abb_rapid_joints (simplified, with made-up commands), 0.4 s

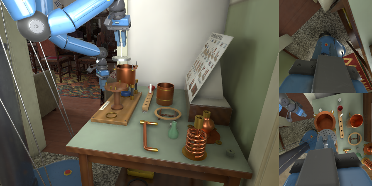R joints -32 12 110 17 -103 -38, 441 83 1090, 9 39 -91, 97 -23 0, 17. L joints 29 -10 80 0 -70 1, 308 343 779, 0 0 -100, 50 -87 0, 27. Torso joints 845. Base. Camera 473 -802 1176, 6 93 -35, 100 -6 2
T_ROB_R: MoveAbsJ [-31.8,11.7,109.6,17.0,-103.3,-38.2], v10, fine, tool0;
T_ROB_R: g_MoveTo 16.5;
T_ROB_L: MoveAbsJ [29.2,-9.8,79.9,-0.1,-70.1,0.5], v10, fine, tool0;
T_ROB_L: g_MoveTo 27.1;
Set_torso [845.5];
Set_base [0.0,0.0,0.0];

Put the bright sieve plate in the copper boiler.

T_ROB_R: MoveAbsJ [-36.6,21.3,93.8,19.3,-99.6,-46.9], v200, fine, tool0;
T_ROB_R: g_MoveTo 0.0;
T_ROB_L: MoveAbsJ [29.2,-9.9,80.0,-0.1,-70.1,0.5], v10, fine, tool0;
